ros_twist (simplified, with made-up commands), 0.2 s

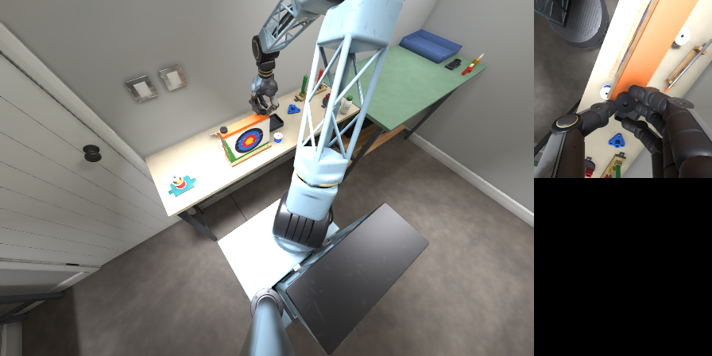R 604 -263 256, 3 1 -100, 93 37 3, 27, tips 0 -22 174, 30 17 176, 0 28 178, -30 9 173. Base. Camera -7 164 864, 40 -29 -87, -59 -81 0

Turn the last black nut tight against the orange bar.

twist: {linear: {x: -0.011, y: -0.003, z: 0.000}, angular: {x: 0.01, y: 0.00, z: -1.30}}
gripper: {position: 0.012}
thumb: {thumb_x: 0.000, thumb_y: -0.012, thumb_z: 0.008}
index: {index_x: 0.000, index_y: 0.000, index_z: 0.000}
middle: {middle_x: 0.000, middle_y: 0.005, middle_z: 0.005}
ring: {ring_x: 0.000, ring_y: 0.008, ring_z: 0.005}
cmd_vel: {linear: {x: 0.000, y: 0.000}, angular: {z: 0.00}}
